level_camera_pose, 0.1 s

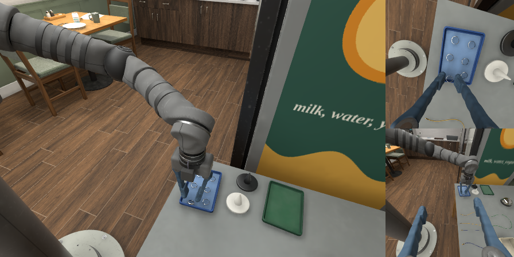R -246 276 88, 33 49 81, 94 -19 -27, 124. L 6 538 355, 0 100 0, 96 0 -29, 24. Camera 578, 1 64 77, 100 -2 0
R438569272533549581594481473124 L501635339500600500596500471024

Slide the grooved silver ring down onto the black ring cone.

L502638338500600500596500474024
